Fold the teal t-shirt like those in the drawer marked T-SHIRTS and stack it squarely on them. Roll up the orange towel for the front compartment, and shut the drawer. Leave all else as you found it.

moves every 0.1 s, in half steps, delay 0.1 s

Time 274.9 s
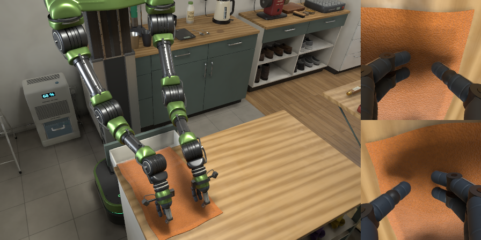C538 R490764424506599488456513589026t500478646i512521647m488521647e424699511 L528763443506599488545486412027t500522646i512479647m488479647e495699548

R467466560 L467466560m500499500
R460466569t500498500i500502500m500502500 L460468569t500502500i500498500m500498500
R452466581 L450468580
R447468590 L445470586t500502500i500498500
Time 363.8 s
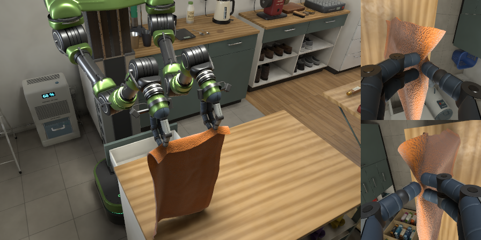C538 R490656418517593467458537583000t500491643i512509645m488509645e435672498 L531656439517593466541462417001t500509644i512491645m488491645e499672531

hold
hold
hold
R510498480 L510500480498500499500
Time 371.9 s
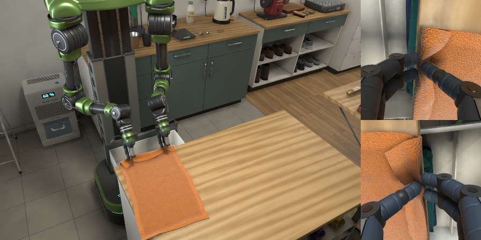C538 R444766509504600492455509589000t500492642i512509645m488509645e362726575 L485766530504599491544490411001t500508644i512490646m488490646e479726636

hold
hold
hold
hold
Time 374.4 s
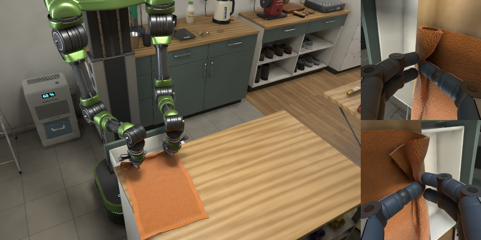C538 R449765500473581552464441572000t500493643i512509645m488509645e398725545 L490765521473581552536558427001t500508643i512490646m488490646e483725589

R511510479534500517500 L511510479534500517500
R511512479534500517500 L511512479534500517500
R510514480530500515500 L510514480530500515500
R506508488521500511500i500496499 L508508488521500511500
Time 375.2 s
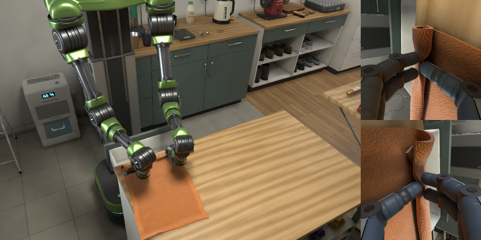C538 R451767495462557573474418551000t500493643i512509646m488509645e411716529 L493767516463557573525582449001t500507643i512489646m488490646e489716569

hold
R498496504489500495500 L498496504489500495500
R497492505479500489500 L497492505479500489500
R495490511470500485500t500501500i500498499m500498499 L495490511472500485500t500498500i500504499m500504499
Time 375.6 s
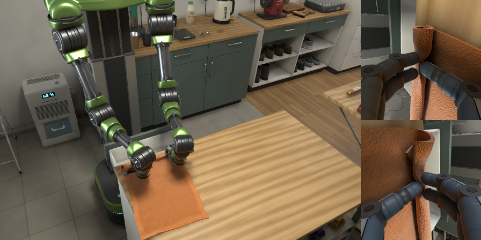C538 R451767495463558572474419552000t500493643i512509646m488509646e410716529 L493767516463559572526581447001t500507643i512489646m488490646e488716569

R494490512468500484500t500496502i500502500m500502500 L494490512468500484500t500504502i500499500m500499500
R495490511468500484500t500493503i500505501m500505501 L495492511468500484500t500507502i500497500m500496500
R495492509468500484500t500490502i500507501m500507501 L495494509468500484500t500509502i500495500m500495500
R496494507468500484500 L496494507468500484500t500507501m500495500
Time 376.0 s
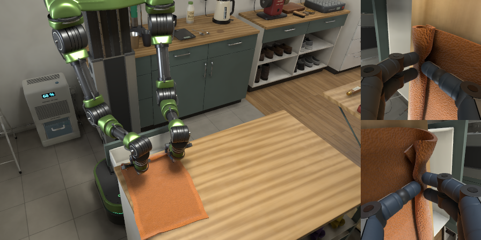C538 R451766496469573561467432565004t500490644i512511646m488511646e404721537 L492766517469573560533568434005t500511645i512489646m488489646e485721579

R496498507468500484500i500504500 L496496507468500484500i500496500m500496500
R497498505466500483500i500502500 L496496507466500483500t500502500
R497500505464500482500t500499500i500502500m500502500 L497500505464500482500t500502500i500498500m500498500
R495502504463500481500 L497502505463500481500t500501500
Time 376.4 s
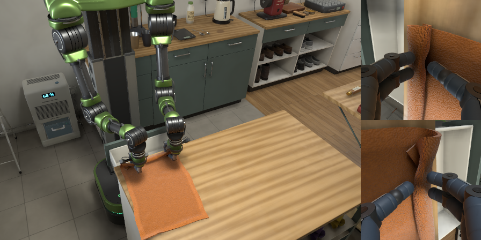C538 R451766497477586546461449577017t500482645i512516646m488516647e398725546 L492766517477586545539551423016t500517646i512484646m488484646e482725589

R497504505463500481500t500499500 L497504505463500481500t500501500i500498500m500498500
R497504505463500481500t500499500i500501500m500501500 L497502505461500480500t500501500m500499500
R497502505463500481500t500496500i500503500m500503500 L497502505463500481500t500503500i500496500m500497500
R498500504472500485500t500497500i500503500 L499500502472500485500t500503500m500497500
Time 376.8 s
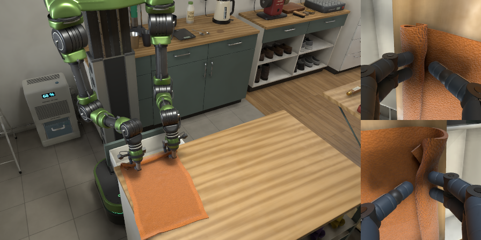C538 R450766497487596526457471585019t500481645i512518647m488518647e389728555 L492767518487596526543529414020t500519646i512482646m488482646e480728602

R500500500480500490500t500496500i500504500m500504500 L500500500480500490500t500504500i500496500m500496500
R503500495488500494500t500496500i500504500m500504500 L503500495488500494500t500504500i500497500m500496500
R504500493489500495500t500496500i500504500m500504500 L503500495489500495500t500504500i500496500m500496500
R503498495491500495500t500496500i500505500m500504500 L504498493491500495500t500504499i500496500m500496500
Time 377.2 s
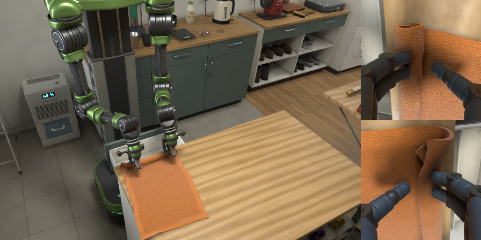C538 R451767496493599512455486588027t500477645i512521647m488522647e383728561 L492767517494599512545513411028t500523646i512478646m488478646e478728610

R502498496489500495500m500503500 L502498496489500495500t500503499
R500498500482500491500i500502500 L500498500482500491500t500502500m500498500
R498498504473500486500 L497498505475500487500
R496494507468500484500 L496494507468500484500
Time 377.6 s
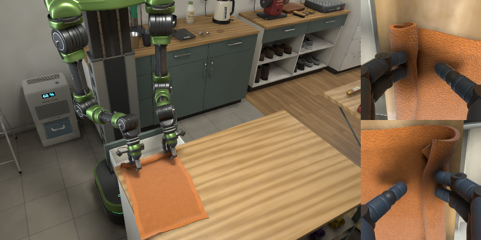C538 R451767495497600506455493589035t500473645i512526647m488525647e381729563 L492767516497600505545506411035t500527645i512474646m488475646e478729613

R495492509464500482500 L495492509463500484500t500499500m500501500
R495490509464500482500 L495490509463500484500m500500501
R495490509466500483500 L495490509466500483500m500500501
R496492507475500487500 L497490505475500487500m500499500
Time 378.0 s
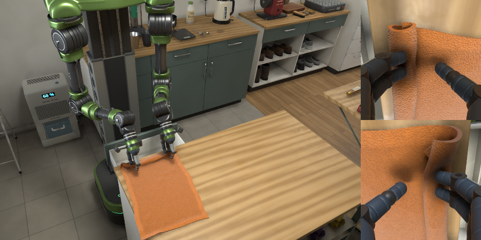C538 R451766496506599487455515588036t500473645i512526647m488526647e372728570 L492766516507599486545485412035t500527645i512474646m488475647e477728625

L498494504m500500499
hold
hold
hold
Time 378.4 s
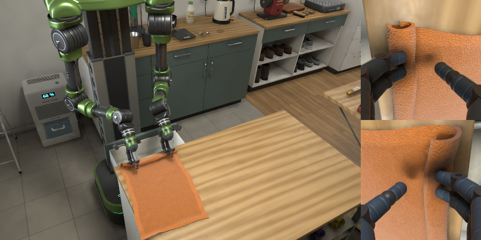C538 R451765496512596476457527586036t500473645i512526647m488526647e366727573 L492764517512596476543473414035t500527645i512474646m488474646e478727631

hold
R500496500488500494500 L499496502488500494500
R500494500475500487500 L500494500475500487500
R500492500466500483500 L500492500466500483500
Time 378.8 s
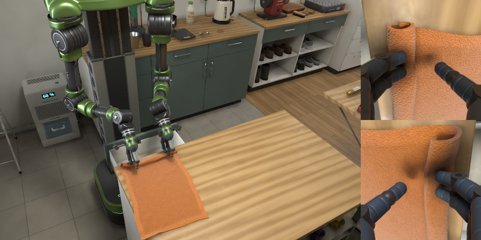C538 R451764496513596475457528586036t500473645i512526647m488526647e366727574 L492764517513596474543471415035t500527645i512474646m488474646e478727631

R500490500463500481500 L500490500463500481500
R501492498463500481500 L501492498461500480500
R502492496461500480500 L500492496461500480500
R503492495463498481500 L500494496463502481500
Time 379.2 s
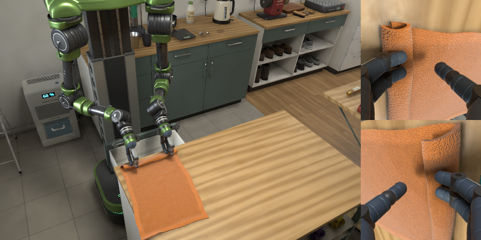C538 R451763495521587456461549578036t500473645i512526647m488526647e358725577 L493763516523587456540451423035t500527645i512474646m488474646e480725640

R503494495464498482500 L500494496466502483500
R503494495466498483500 L500494496468502484500
R503494495468500484500 L503494495467500485500
R505494496468500484500 L504494493465500484500
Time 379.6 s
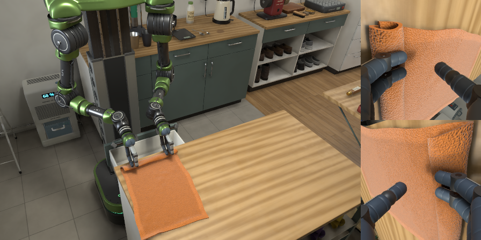C538 R452762493530574440467568566036t500473645i512526647m488526647e353724578 L493762515531574440533432434035t500527645i512474646m488474646e482724645

R505494494468500484500 L504494493466500483500
R505496494466500483500 L502494492466500483500
R505496494468500484500 L502494492468500484500
R505496496477498488500 L501496494477502488500
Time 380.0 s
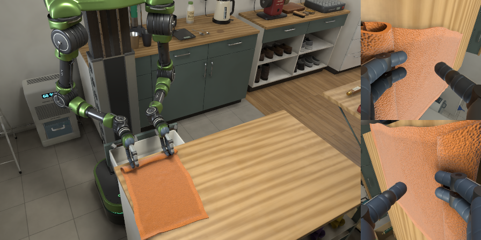C538 R453761492536558427474581552036t500473645i512526647m488526647e351723577 L494761513537558427526418449035t500527645i512474646m488474646e483723645

hold
hold
hold
hold
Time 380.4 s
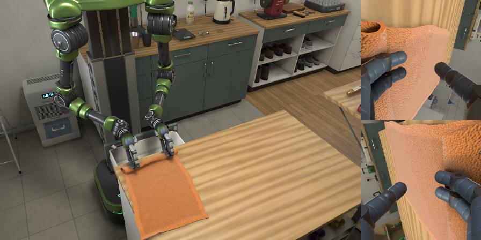C538 R453760491540549422478587544036t500473645i512526647m488526647e352724577 L494760512539548422522412457035t500526645i512474646m488474646e483723645

R500496500 L500496500502500501500
R500494500502500501500 L500494500
R500492500504500502500 L500492500504500502500
R500492500 L500492500
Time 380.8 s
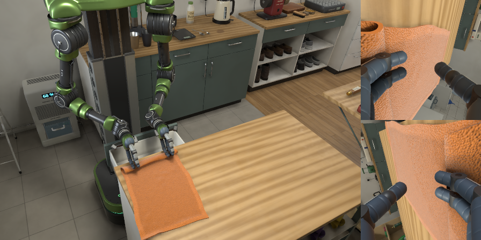C538 R453760491539549422477587544036t500473645i512526647m488526647e352724577 L494760512539549422522413456035t500526645i512474646m488474646e483723645

R500490500504500502500 L500490500504500502500
R500492500 L500492500504500502500
L500494500
R499496502502500501500
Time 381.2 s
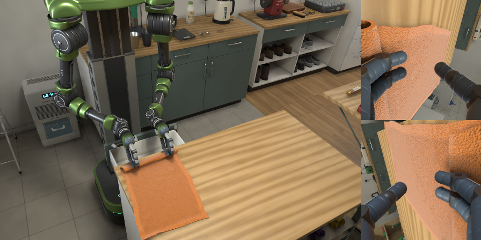C538 R453758491539551423477586546036t500473645i512526647m488526647e352723577 L494758512538551423523414454035t500526645i512474646m488474646e483723645

hold
hold
hold
R497496501509500505500 L498494504509500505500
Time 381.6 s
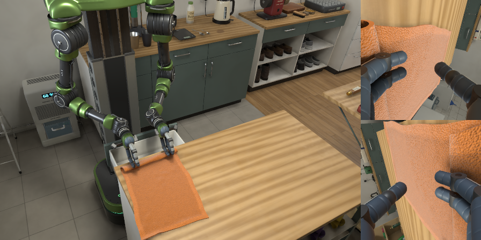C538 R453758491539552424476585546036t500473645i512526647m488526647e352723577 L494758512538551423523414454035t500526645i512474646m488474646e483723645

R496492503518502509500 L496490507518500509500
R497488505525502513500 L495488511525500513500
R497490510527500514500 L494490512528500515500t500501500
R496492512530500515500 L493492514530500515500
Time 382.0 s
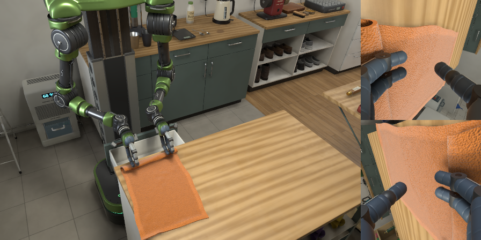C538 R453757492535561429473579555036t500473645i512526647m488526647e351723577 L494757513536560429527420446035t500527645i512474646m488474646e483723646

R494496512532500516500t500499500i500501500m500501500 L492496516532500516500i500499500m500499500
R493498514536500518500 L488498519534500517500t500501500
R492500516536498518500 L487500520536500518500
R493502519536498518500i500501500m500501500 L487502520536500518500m500499500
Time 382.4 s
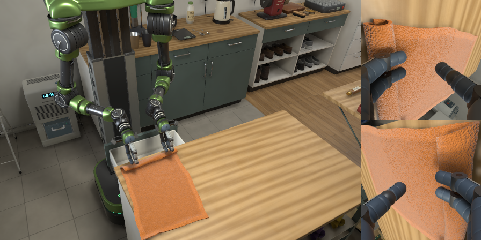C538 R452757494529576442466565568037t500472645i512526647m488526647e353724578 L493757516530576442535434433037t500528645i512474646m488474646e482723646

R493502519536498518500t500499500i500501500m500501500 L487504520537502519500t500501500i500499500m500499500
R493504519537500519500m500501500 L489506521537502519500
R493506519536500518500 L487506520536502518500
R493508519530498515500 L487508520530502515500
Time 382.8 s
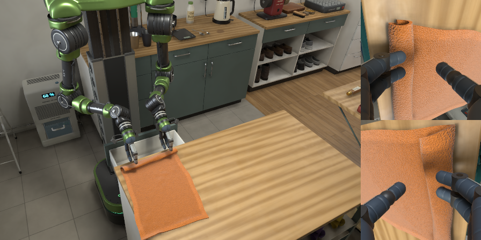C538 R450758497520589459460546580039t500471645i512527647m488527647e357725577 L491758520520589459540454421038t500528645i512473646m488473646e481724643

R494512517523498512500 L488510519523502512500
R494514517518500509500 L491514518518500509500
R493516514516500508500 L491518518517500506500
R493520514516500508500 L492520516517500506500
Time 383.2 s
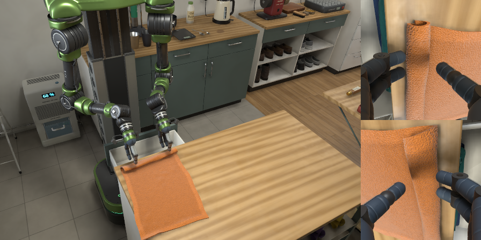C538 R449760500514595472457532585039t500471645i512527647m488527647e361726576 L489760523514595471543468415039t500529645i512473646m488473646e480725639

R494520512517500506500 L493522514514500507500
R495516509 L495516511511500505500
hold
hold
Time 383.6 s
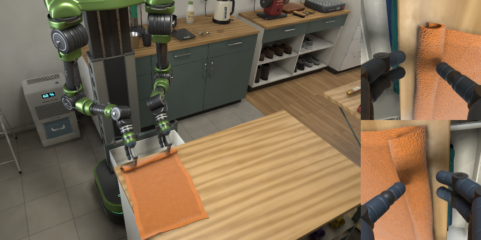C538 R448763502511597480456523587039t500471645i512527647m488527647e363726575 L488764525510597479543476413039t500529645i512473646m488473646e479726638

hold
hold
R499508502504500502500 L500506500504500502500
R500514500509500505500 L500514500509500505500
R500520500512500506500 L500520500512500506500
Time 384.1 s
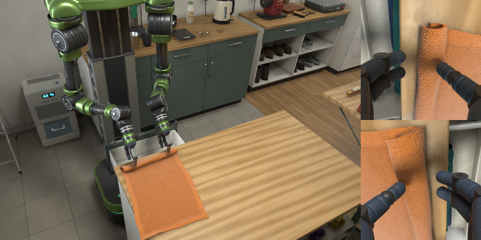C538 R448764502510597480456522587039t500471645i512527647m488527647e363726575 L488764525510597480544477413039t500529645i512473646m488473646e479726637

R501518498514500507500 L500520500512500506500
R500516500512500506500 L500516500512500506500
R500514500511500505500 L500514500512500506500
R499510502511500505500 L500510500511500505500
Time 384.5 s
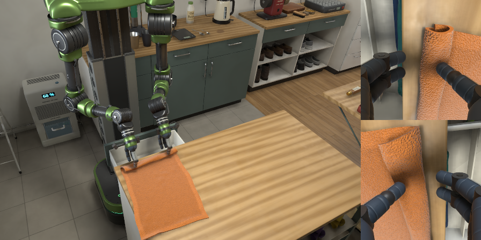C538 R448767502507599488455514588039t500471645i512527647m488527647e366727573 L488767525506599487544485412039t500529645i512473646m488473646e478727634

R499508502511500505500 L500508500511500505500
R497508505 L498506504
R495508511 L495504509502500501500t500499500
R491502518 L493502514
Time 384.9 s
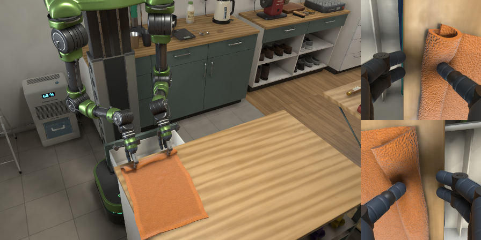C538 R448769502504600493455508589038t500472645i512527647m488527647e369728572 L488769525503600492545492411040t500529645i512473646m488473646e478727630

R487502525498500499500 L489502521496500498500
R483502529 L489502526496500498500
R482502531i500501500m500501500 L486502527496500498500
R483502534493500496500 L486504527493500496500t500498500
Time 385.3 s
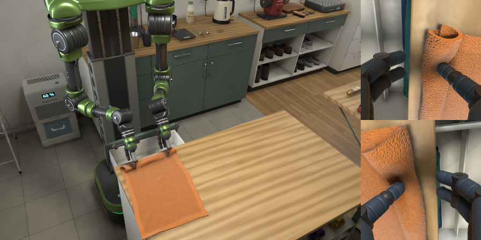C538 R446769505504600493455508589040t500470645i512527647m488527647e366727574 L486769528504600491545490411040t500530646i512473646m488473646e478727634

R483504534487500495500t500500501 L486506527488500494500i500499500m500499500
R482506536483500494500i500501500m500501500 L485506528484500492500
R482506536482500491500i500501500m500501500 L485506528482500491500
R485508530482500491500t500501500 L487508525482500491500
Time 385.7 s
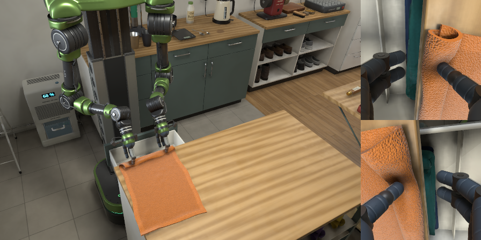C538 R444769510506599487455515588042t500469646i512528647m488528647e358725577 L484769532507599485544483412040t500530646i512472646m488472646e480725641

R488510523480500490500t500501499i500501500m500501500 L490508520482500491500t500499500i500499500m500499500
R492510516479500489500i500501500m500501500 L494508512479500489500
R495510511475500487500i500501500m500502500 L496510507475500487500
R496510507473500486500t500502499i500501500m500501500 L497510505473500486500
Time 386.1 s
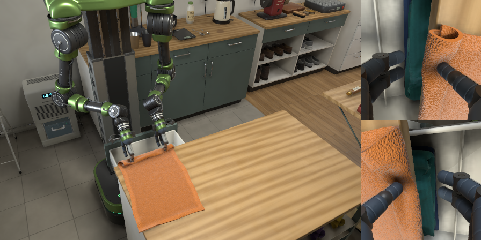C538 R442770514512596476457527586044t500468646i512529647m488529647e349722578 L483770535513596475543472414041t500530646i512471646m488472646e484722648

R497512505472500485500t500501499i500502500m500501500 L497512505473500486500t500500499i500499500m500499500
R498512504472500485500m500501500 L498512504472500485500
R499512502472498485500i500501500 L498512504472502488500
R499508502480498490500t500502500 L499508502480502492500
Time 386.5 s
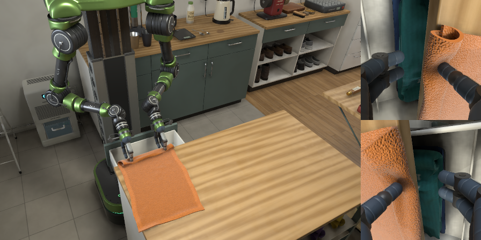C538 R441772514519590461460544581046t500467645i512531647m488530647e342720576 L483772535521590461541456420043t500531645i512471646m488471646e490720653

Lt500499500
hold
hold
Lt500499501
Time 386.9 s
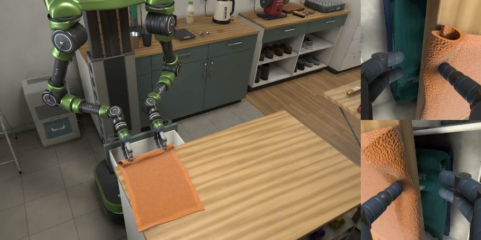C538 R441773514523585453461552576046t500467645i512531647m488531647e339719574 L483773535523585452538447424043t500531645i512471646m488471646e492719654

hold
R500502500493500496500i500499500m500498500 L500504500493500496500t500499500i500501500m500501500
R500506500480500490500t500505499i500496499m500496499 L500506500482500491500t500495499i500504500m500504500
R501508498470500485500t500505500i500495500m500495500 L501510498472500485500t500499500i500501500m500501500
R501508498464500482500 L501510498464500482500t500495500i500502500m500502500
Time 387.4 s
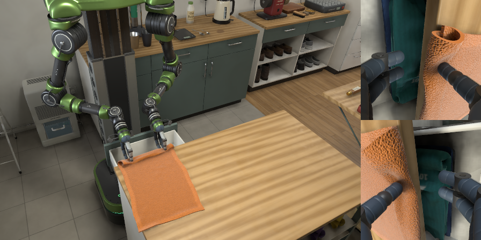C538 R441773514525583450462556574044t500468645i512530647m488529647e339719573 L483773535525583449537444426042t500530645i512471646m488472646e494718654

R501506498464500482500t500504500i500496500m500497500 L499508497464500482500t500497500i500503500m500503500
R501504498468500484500t500501500i500499500m500499500 L499506497468500484500t500498500i500501500m500501500
R504504497472500485500t500504499i500497499m500497499 L500504496472500485500t500495498i500504499m500504499
R504502497473500486500t500503500i500498500m500498500 L500502496473500486500t500499500i500500501m500500501
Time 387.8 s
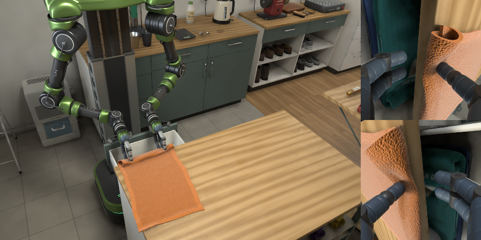C538 R442774513532569435469573561037t500471645i512525646m488526646e338719568 L483774534533569435531427439037t500529645i512474646m488474646e498718652

R504502497479500489500t500504500i500496500m500496500 L500502496479500489500t500496500i500502500m500502500
Rt500504501 L500500496t500498501i500502501m500502501
R502498496t500504500i500496500m500496500 L500496496t500496500i500505500m500505500
R501494498t500505500m500497500 Lt500495500i500505500m500505500
